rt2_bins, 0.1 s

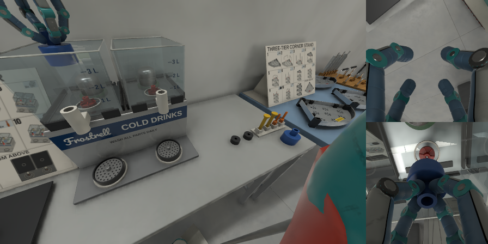R 528 -27 1078, 1 0 -100, -93 -37 0, 13, tips 0 -12 121, 12 0 122, 0 14 122, -14 0 122. L 272 429 943, 1 0 -100, 0 -100 0, 45, tips 0 30 123, 29 0 123, 0 -29 123, -29 0 123. Base. Head -38 40. Camera 143 -52 1102, 60 -47 -64, -62 -79 0

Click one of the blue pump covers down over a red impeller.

0 128 128 113 128 128 128 255 128 126 130 131 128 131 128 130 131 125 128 131 128 128 128 128 128 128 162 128 128 128 128 128 128 128 128 128 128 128 128 128 128 128 128 128
